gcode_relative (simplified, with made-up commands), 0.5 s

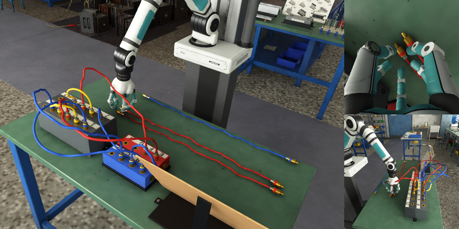R 569 -113 53, 0 -12 -99, 2 99 -12, 42, tips 0 -29 147, 27 -9 147, 17 23 147, -17 23 146, -28 -9 146. Base. Camera 1390 678 798, -70 -44 -57, -57 82 6

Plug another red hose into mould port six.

G91 G1 X1.3 Y1.2 Z0.7 A0.0 B0.0 C0.0 S41.9
